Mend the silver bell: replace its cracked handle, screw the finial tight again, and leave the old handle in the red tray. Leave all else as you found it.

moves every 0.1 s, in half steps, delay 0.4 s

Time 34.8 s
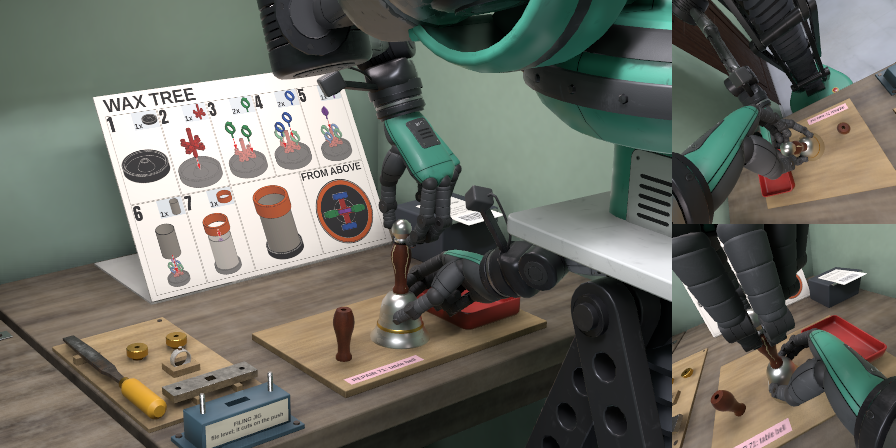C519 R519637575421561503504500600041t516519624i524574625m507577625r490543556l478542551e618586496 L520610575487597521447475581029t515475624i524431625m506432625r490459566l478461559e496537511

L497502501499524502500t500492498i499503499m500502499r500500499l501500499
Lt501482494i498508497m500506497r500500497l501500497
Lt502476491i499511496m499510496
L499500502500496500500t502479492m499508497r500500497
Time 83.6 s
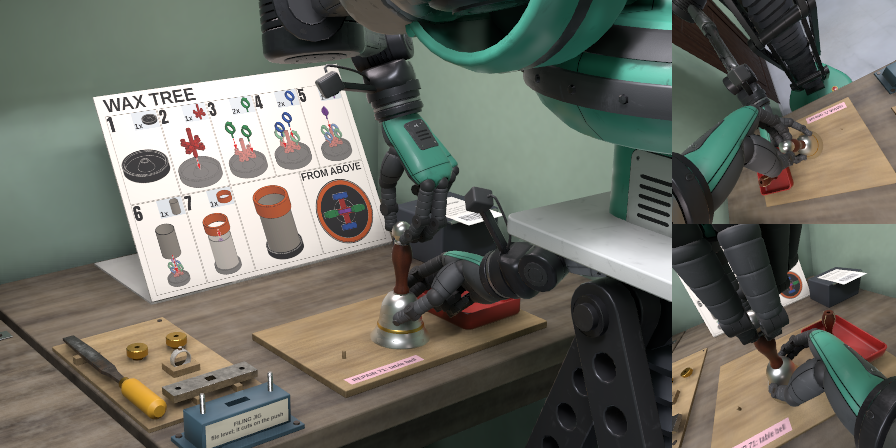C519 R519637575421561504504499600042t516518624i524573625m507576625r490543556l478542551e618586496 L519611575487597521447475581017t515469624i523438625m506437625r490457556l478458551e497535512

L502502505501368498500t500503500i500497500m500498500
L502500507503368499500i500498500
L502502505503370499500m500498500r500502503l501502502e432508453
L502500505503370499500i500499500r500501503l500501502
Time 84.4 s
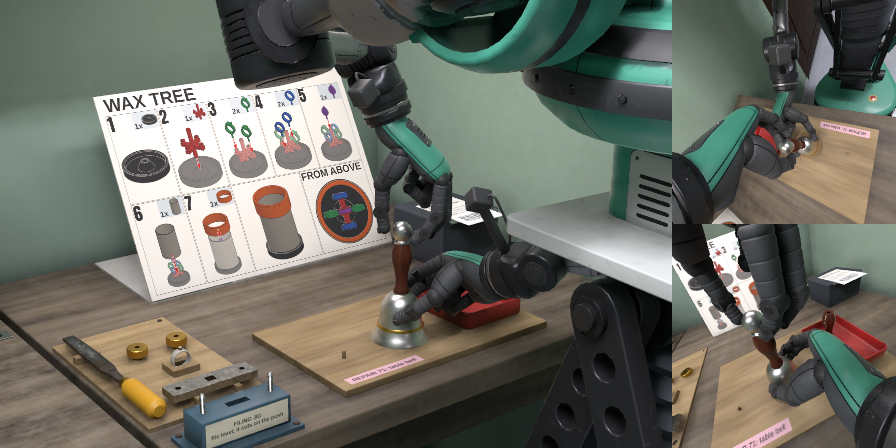C519 R519637575421561504504499600042t516518624i524573625m507576625r490543556l478542551e618586496 L519611576475597501403475503026t514474624i523433625m506433626r490457556l478459552e484539503

L497500503503386499500e483484489
L497502501503382499500r500501503
L494500504503378499500r500500502l501500502
L496498505503374499500e517514511
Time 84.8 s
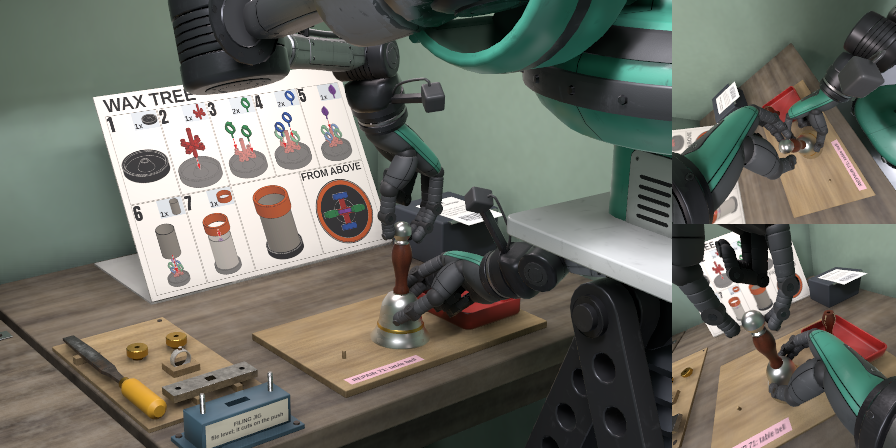C519 R519637575421561504504499600042t516518624i524573625m507576625r490543556l478542551e618586496 L519611576484597481439475425028t515475624i523432625m506431626r490459561l478460556e474537496

L497500503502372501500r500499501
L498500499500370500500
L496500499500368500500e549524529
L496500499500368500500
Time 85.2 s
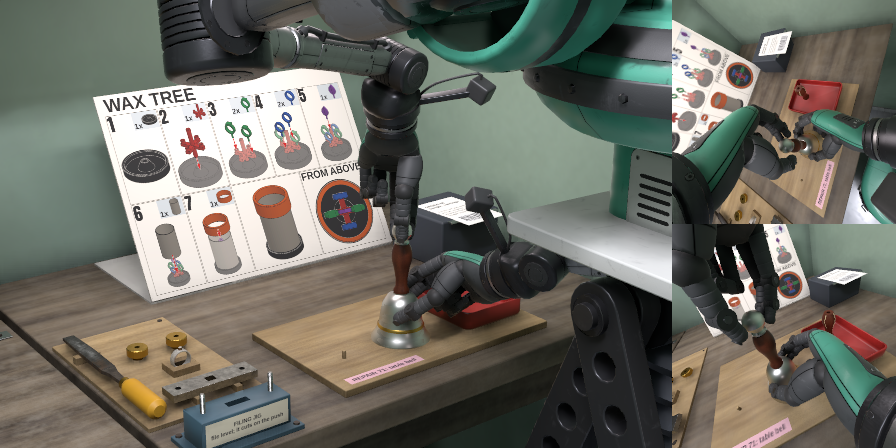C519 R520637575421561504504499600042t516518624i524573625m507576625r490543556l478542551e618586496 L519611576503597476513476404029t515475624i523431625m506431626r490460565l479460559e474538495

L497500497500368500500l500501500
L500502496500370500500e565524531
L501500496500370500500m500502499
L504500495498370499500t500496500i500504500m500506499e562508527
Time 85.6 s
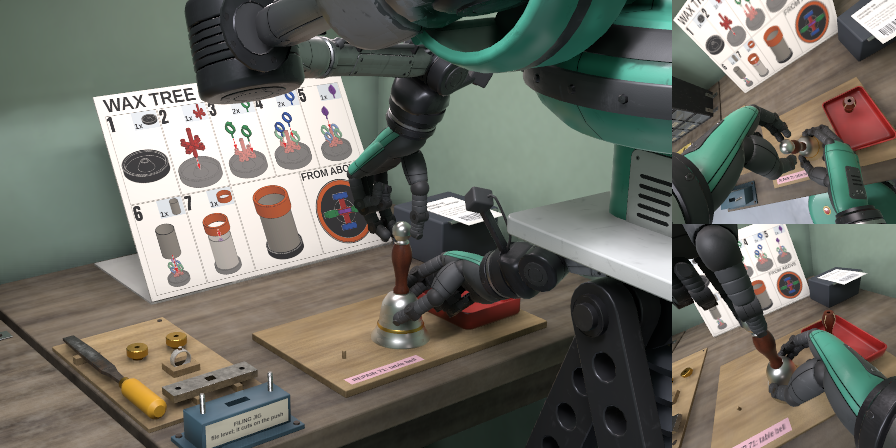C519 R520637575421561504504499600042t516519624i524573625m507576625r490543556l478542551e618586496 L519611576521597488583476449029t515475624i523431625m506431626r490460566l479460559e483543500

L503502492499370497500m500505500e548484533
L501502496500406500500i500504500m500504500e527474525
L497498501500454500500t500497500i500504500m500503500
L499500502500488500500t500501500i501500500m500501500
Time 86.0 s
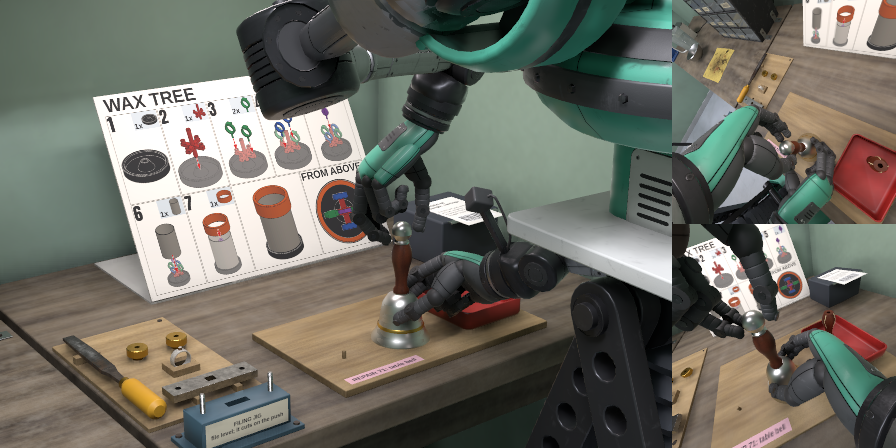C519 R520637575421561504504499600042t516518624i524573625m507576625r490543556l478542551e618586496 L519611576523597509591476533028t515475624i523432625m506432625r490460566l479461560e495547506

Lt501491498i500504499m500505498r500500499l500499499
Lt502481494i499508497m499509496r500500497l501500497
L499500504500516500500t503472489i498513495m499514493e491488501
L496500505498558499500t503469486i498515494m499516492r500500497l501499497e474476501
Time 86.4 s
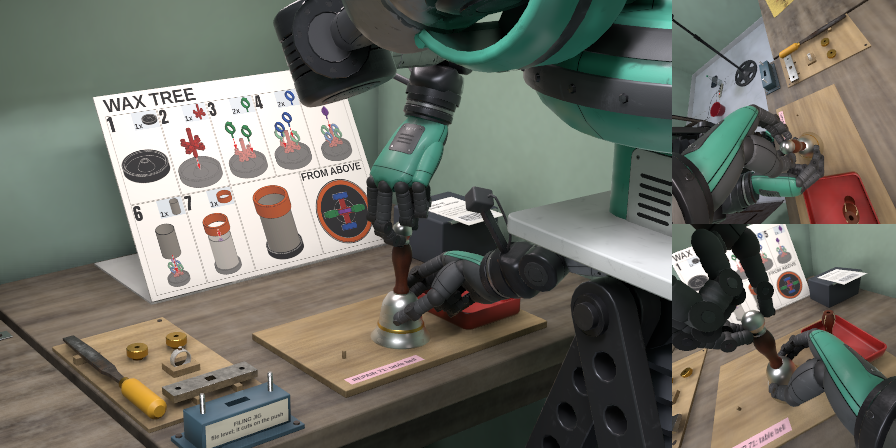C519 R520637575421561504504500600042t516519624i524573625m507576625r490543556l478542551e618586496 L519611575515597519561476575020t515472624i523436625m506437625r490460566l479461560e499543509

L494500504498600499500i498515494r500500497l501500497
L494500504497620501500t503469486i497516494m499517492
L496500505497626501500t503470487m499516493r500500497l500500498
L496500505497626501500t503472488i497515495l500500498
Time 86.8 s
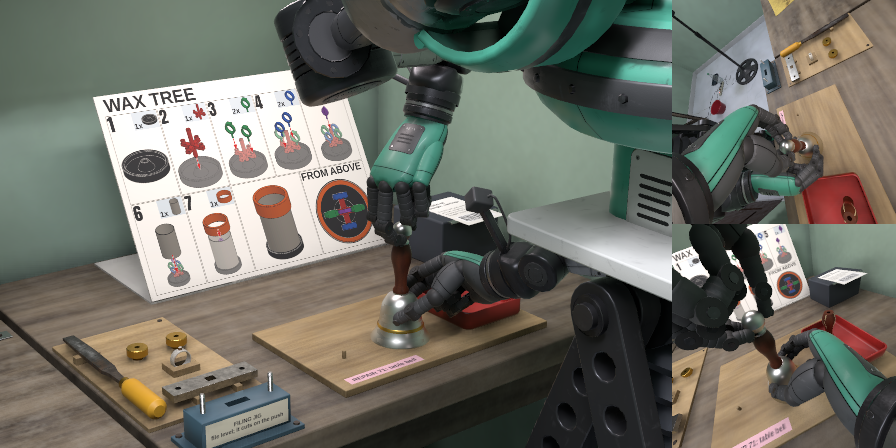C519 R520637575421561504504499600042t516518624i524573625m507576625r490543556l478542551e618586496 L519611575515597519563476574016t515469623i524437625m506438625r490460563l479461557e498543509

L498500506498626499500t503474490i498514496m500514494r500499497
L500502506498624499500t502476491i499512496m500512495l500499498e446472474
L500502504500626500500t501479492i499511496m500511495
L502502505500626500500t501482494i499509497m501509496r499499499
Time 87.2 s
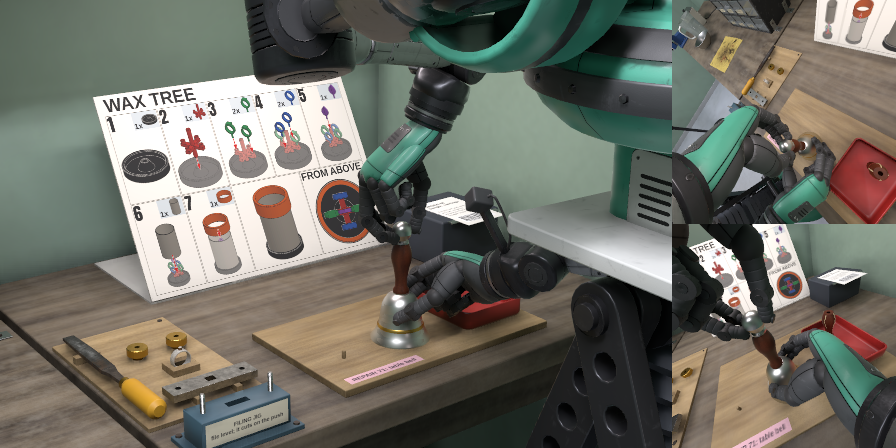C519 R519637575421561504504499600042t516519624i524573625m507576625r490543556l478542551e618586496 L519611575524597500597476501015t515468623i523438624m505438625r490460560l479461554e486538505

L503502503497626501500t500484495i499508498m501508497r499499499l500499499e463478473
L503502503497626501500
L504502501498624499500r500499499l500499499e481484487
L504504500499618497500r500498499
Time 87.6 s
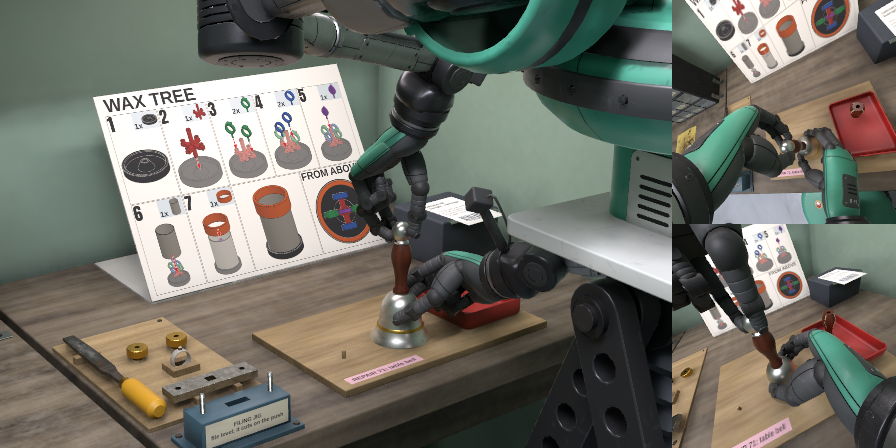C519 R519637575421561504504499600042t516519624i524574625m507576625r490543556l478542551e618586496 L519611575518597484571476434016t516469624i524438625m505439625r490459557l479460552e479534501

L503504499499612497500
L503504499498608499500
L503502497498608499500
L501502496498612499500
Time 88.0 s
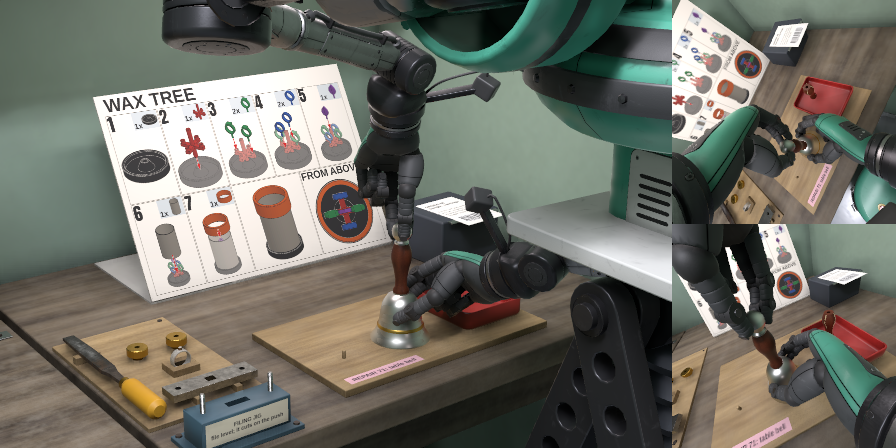C519 R519637575421561504504500600042t516518624i524573625m507576625r490543556l478542551e618586496 L519611576496597476487475404016t515469624i524438625m507438625r490458556l478459551e473530497

L501502496498616499500e535516526
L501502496498620499500
L500502496498624499500
L498502495498626499500
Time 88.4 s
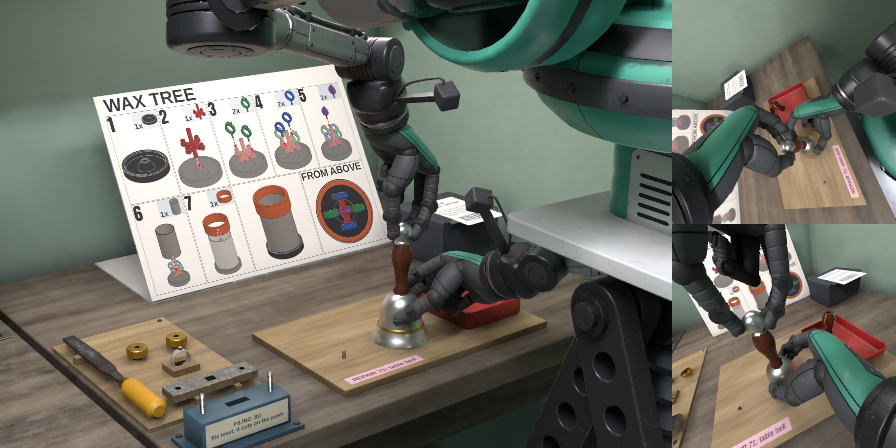C519 R520637575421561504504499600042t516518624i524573625m507576625r490543556l478542551e618586496 L519611576481597485425475439016t515469624i524438625m507438625r490457556l478458551e476533499

L497502497497626501500e568496540
L496500499497618501500t502473490i498512496m499513494
L496500499497606501500t503468486i497515494m499516492
L496500499499590502500t503466485i497517493m499517491
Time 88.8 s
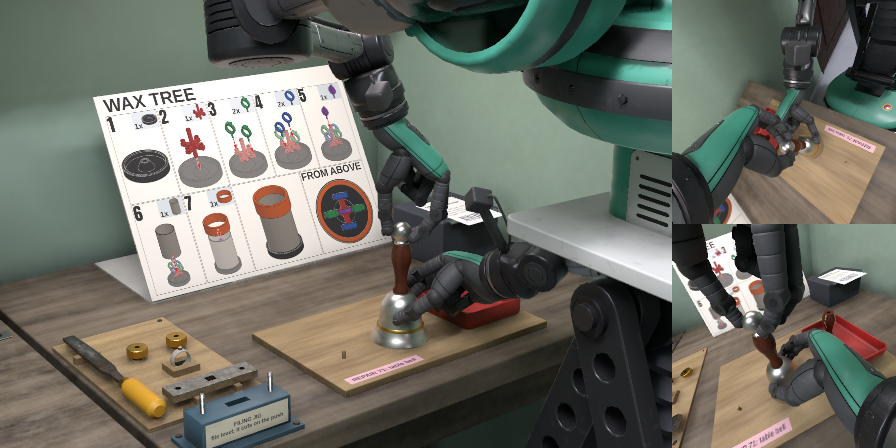C519 R519637575421561504504499600042t516518624i524573625m507576625r490543556l478542551e618586496 L519611576476597501403476503016t515469624i524438625m507438625r490457556l478458551e483535504

L496500499500578500500
L494498500500568500500t501466485e519508507
L494498500497562501500
L496498500499554502500t497469486i497516494m499515492
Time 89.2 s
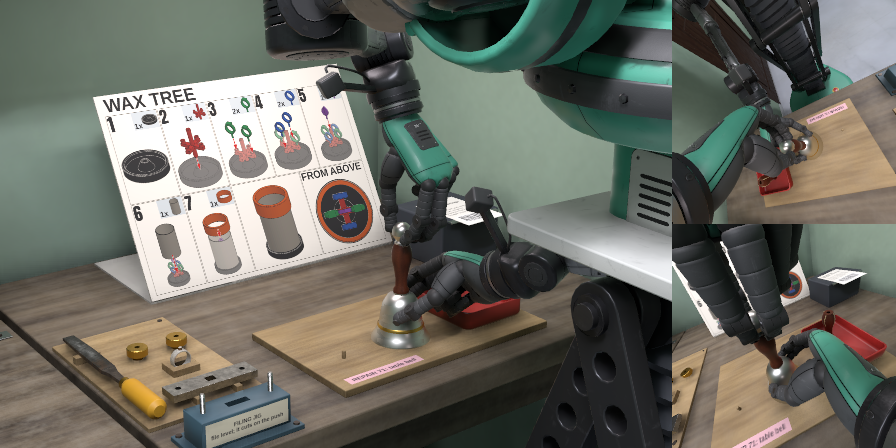C519 R520637575421561504504500600042t516518624i524573625m507576625r490543556l478542551e618586496 L519611575485597519441476577015t516469624i524438625m506439625r490457556l478458551e497534512

Rt497531491m500486497 L496498500499550502500t496471487
L496498500500544500500t495472488i497515494m500514493
Rt496530491i498487497 L496498500498536499500t494474489
L496498500499524502500
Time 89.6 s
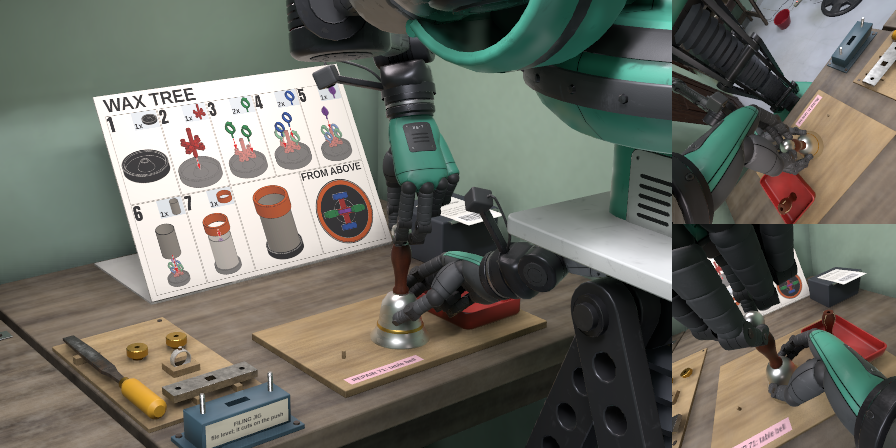C519 R519637575421561504504499600042t517518624i524573625m507576625r490543556l478542551e618586496 L519611575496597524482476595014t520468624i524438625m506440625r490457556l478458551e500535513

Lt492475489
Li498515495
Lt490475490
hold
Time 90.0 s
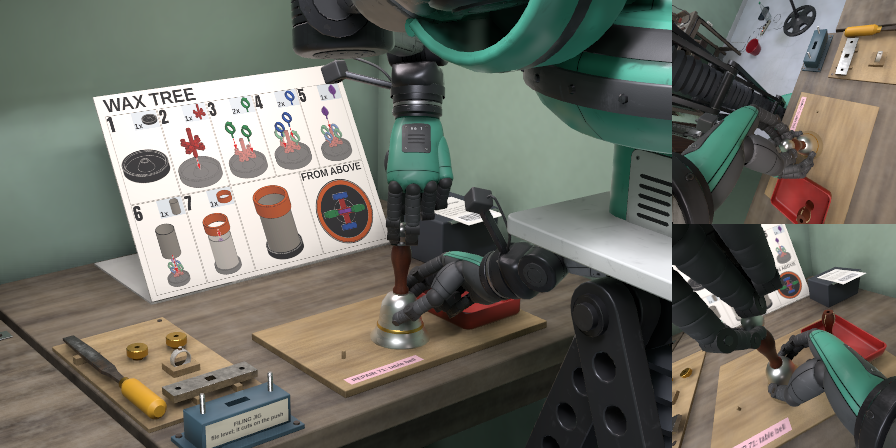C519 R519637575421561504505500600042t517518624i524573625m508576625r490543556l478542551e618586495 L519611575502597524506476597013t521467623i524438625m504440625r490457556l478458551e500535513

Rt496523495i498491498m499490498 Lt494482493i498511496m501510495
R502506501t498508499i499497500m500496500 Lt497493498i499504499m500503499
R502500501t500499500i500501500m500501500 L497496501t500501500i500499500m500499500
R502498501t500499500i500501500 Li500499500m500499500
R502496501t499499500i500502500m500502500 L497496501t499502500i500498500m500498500
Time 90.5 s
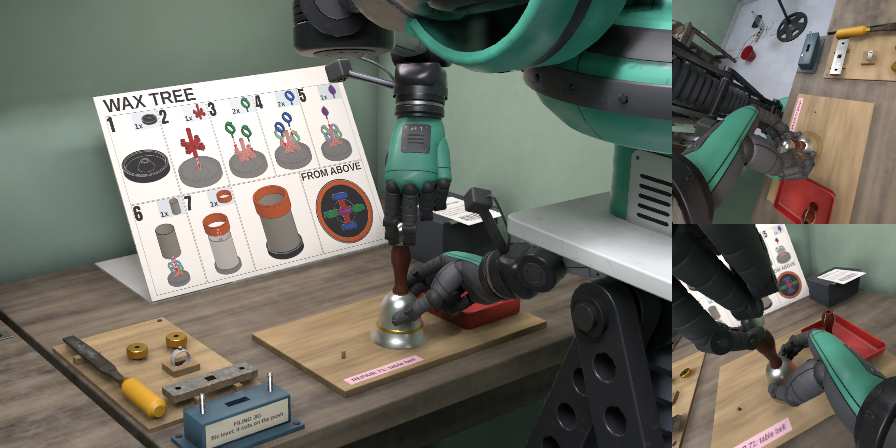C519 R519637575421561504505500600042t517518624i524573625m508576625r490543556l478542551e618586495 L519611575502597524510476596013t521467623i525438625m505440625r490457556l478458551e501535513

R500494500t499499500i500502500m500502500 L497494501t499502500i500498500m500498500
R500494500t499495499i500506500m500506500r500499501l500499501 L500492500t498506500i499495499m500493499r500501501l500501501
R506490500t498491499i500510500m499509500r500497503 L500482500t496512501i499489500m501486499r500500503
R515484499t498494500m499507500r500498506l501498505 L500472500501498498500t495512501m502483499r500501505l501502505
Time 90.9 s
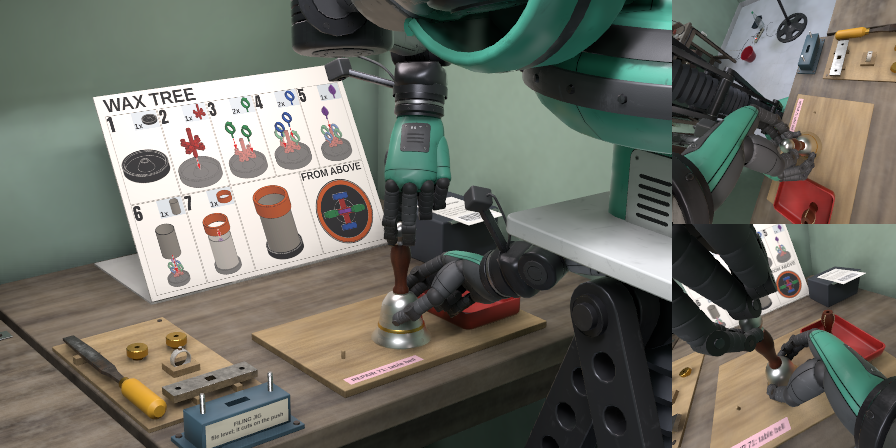C519 R520637575421562503504500600047t518515625i524575625m508578625r490543556l478542551e619586496 L519611575502597524511476596018t522469624i525435626m504438626r490457556l478458551e500534513

R524478498m499502500l501499503 L500456500501484498500r500503505l501501504
R527474497i499501500r500500503l501499506 L503444499500468500500t497504500m501497500r500502506l501502504
R530468498r500500502 L504432500500454500500i500499500m500503501r500500503l500501505
R532466499r500500502l500499504e542494501 L503428499500450500500r500499503
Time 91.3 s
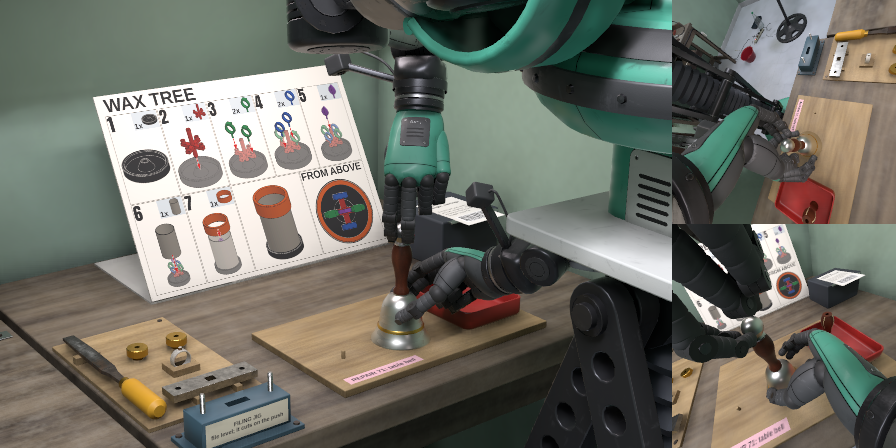C519 R521635575421562503504500600062t516508624i524584625m507586625r490540559l478541553e621586496 L519608576502597525510475596039t518479624i524426625m505425625r490457559l478460552e498533513

R530466498r500500502l500500502e544494503 L503438499500456500500m500502500r500500502
R525472496t500501500r500500502e540494508 L500454500500466500500
R513482499r500500502e525496507 L500476500500480500500r500501501
Rr500500502e511498504
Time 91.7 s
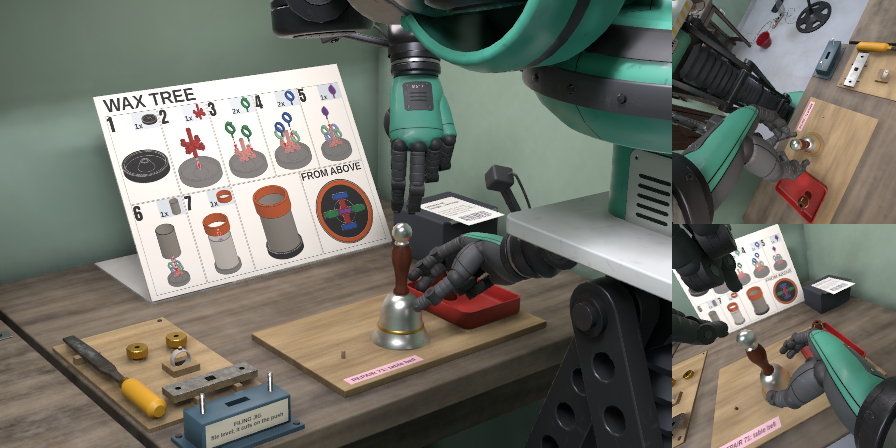C519 R526630575421562503504500600063t515507625i524585625m507585625r490540563l479539558e626585495 L519597575497597524488475596045t516483624i524424625m506422625r490459564l478462558e495530513

L500500500
R500500500
hold
hold
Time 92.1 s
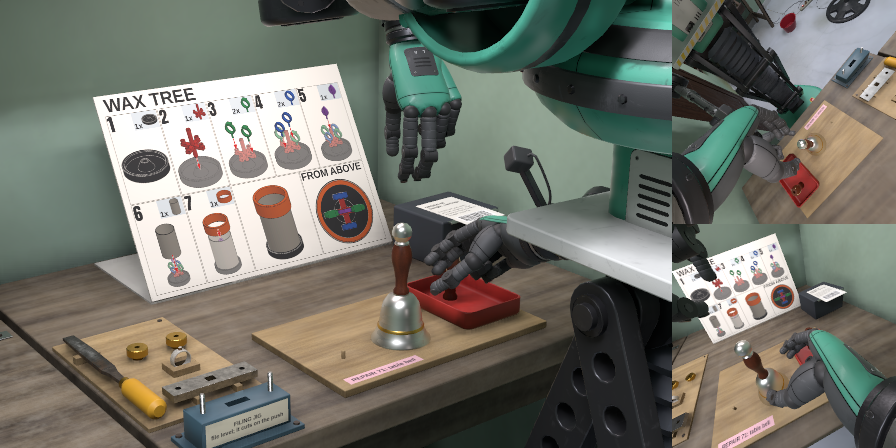C519 R531626575421562503504500600062t516508625i523585625m507585625r490540565l478539559e633584496 L519589575492597523469475592045t516483624i524423625m506423625r490460566l478461560e492527512

hold
L501498498
hold
hold
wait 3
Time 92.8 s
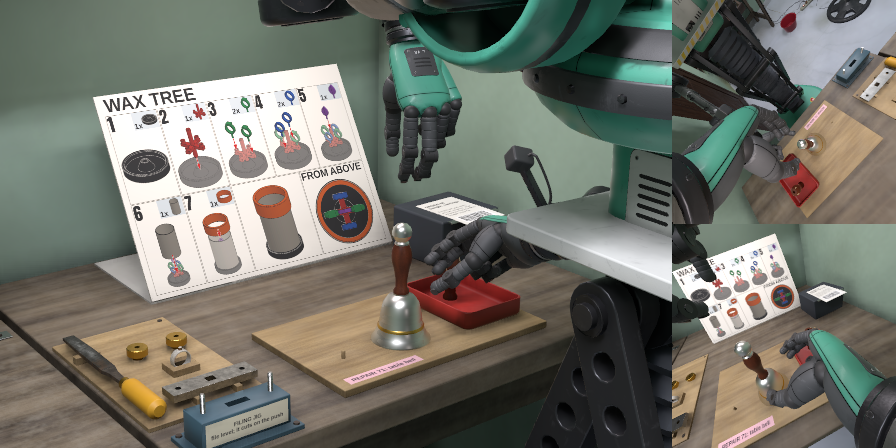C519 R531626575421562503504500600062t516508625i523585625m507585625r490540566l478539559e633584496 L519589575492597523469475592045t516483624i524423625m506423625r490460566l478461560e492527512

hold
hold
hold
hold
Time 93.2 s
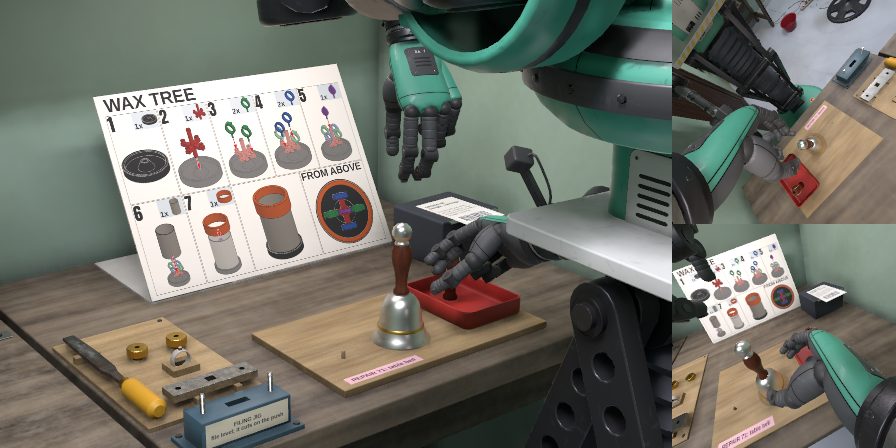C519 R531626575421562503504500600062t516508625i523585625m507585625r490540566l478539559e633584496 L519589575492597523469475592045t516483624i524423625m506423625r490460566l478461560e492527512

hold
hold
hold
hold
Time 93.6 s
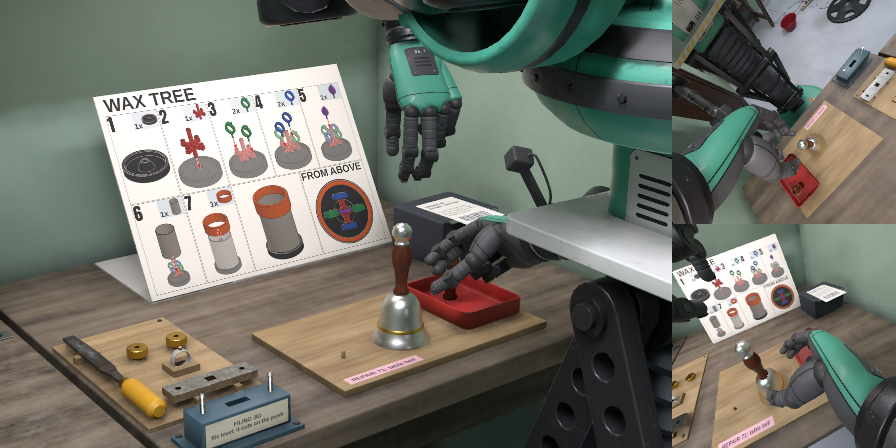C519 R531626575421562503504500600062t516508625i523585625m507585625r490540566l478539559e633584496 L519589575492597523469475592045t516483624i524423625m506423625r490460566l478461560e492527512

done
